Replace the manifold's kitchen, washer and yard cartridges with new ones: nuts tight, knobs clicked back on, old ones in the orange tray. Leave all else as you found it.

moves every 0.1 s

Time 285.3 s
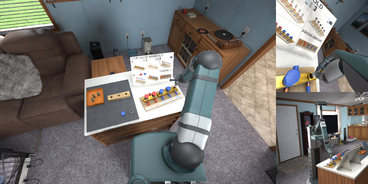C556 R588700408500600500532500595004t515536624i524554625m506556626e567575334 E500556

hold
hold
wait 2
R500508501499498498500t499510497i499496499
R500514502499495497500
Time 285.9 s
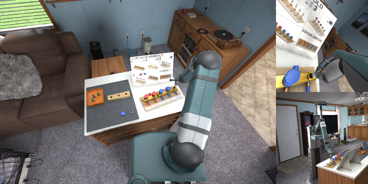C556 R588701408501600499530500595004t515536624i524554625m506556626e567576335 E500556

R500515502499496497500
R500511501
R500508500
R500507500
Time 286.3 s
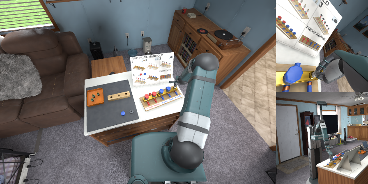C556 R588706409503600499527501596004t515536624i524554625m506556626e568580336 E500556

R500510500
R500513500
R500514500
R500513500t499508498i499497499m500495498
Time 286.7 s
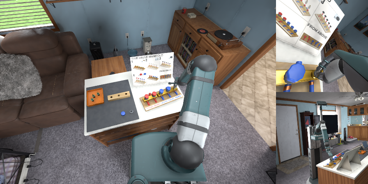C556 R588711409503600498527501596004t515536624i524554625m506556626e568583338 E500556

R500509500t500503499i500499499m500498499
R500504500t500499500i500501500m500501500
Rt500497500i500503500m500503500
R500502500499499500500t500495500i500505500m500505500
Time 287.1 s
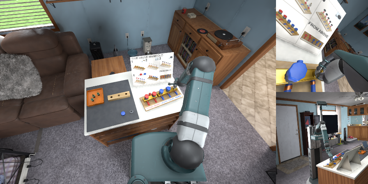C556 R588713409503600499527500596007t515534624i524556625m506557626e568585338 E500556

Rt500489500i500514500m500512499
R500502500500500500500t500493500i501515500m500513499
Rt500496500i500510500m500511499
Ri500502500m500503500
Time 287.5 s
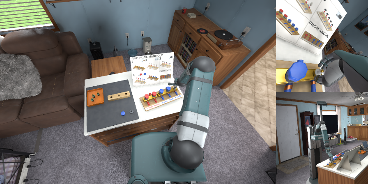C556 R588713409503600498526501596029t515526624i524570625m506570625e568585338 E500556

Ri499498500m500498500
hold
Rm500497500
hold
hold
